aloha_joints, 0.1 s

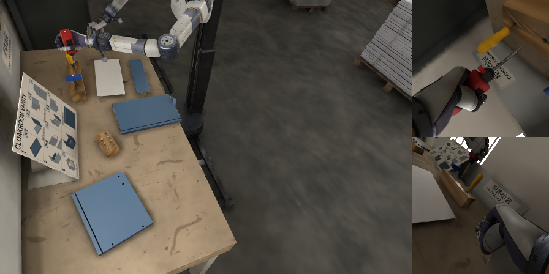R joints 47 41 -72 94 21 -22 41, 619 -87 939, 36 26 -90, 73 53 44, 0, tips 21 43 81, 18 44 123, 6 44 75, -10 41 66, -23 39 60. L joints 64 42 -76 78 -10 -11 -6, 793 221 1103, 96 24 -12, -23 97 9, 1, tips 15 -36 122, 21 -57 122, 5 -46 121, -12 -55 122, -28 -57 109. Torso joints 810. Base. Camera 679 1491 1888, -36 -54 -76, -91 38 16
[1.117, 0.731, -1.318, 1.354, -0.180, -0.194, -0.111, 0.01, 0.015, -0.036, 0.122, 0.021, -0.057, 0.122, 0.005, -0.046, 0.121, -0.012, -0.055, 0.122, -0.028, -0.057, 0.109, 0.821, 0.724, -1.261, 1.645, 0.366, -0.386, 0.724, 0.00, 0.021, 0.043, 0.081, 0.018, 0.044, 0.123, 0.006, 0.044, 0.075, -0.010, 0.041, 0.066, -0.023, 0.039, 0.060, 0.810, 0.000, 0.000, 0.000]

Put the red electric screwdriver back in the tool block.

[1.162, 0.702, -1.373, 1.258, -0.172, -0.096, -0.142, 0.00, 0.015, -0.060, 0.112, 0.021, -0.048, 0.119, 0.005, -0.046, 0.121, -0.012, -0.056, 0.122, -0.027, -0.055, 0.109, 0.819, 0.725, -1.260, 1.648, 0.364, -0.387, 0.725, 0.00, 0.022, 0.045, 0.081, 0.018, 0.046, 0.123, 0.006, 0.043, 0.075, -0.010, 0.040, 0.067, -0.023, 0.039, 0.060, 0.810, 0.000, 0.000, 0.000]
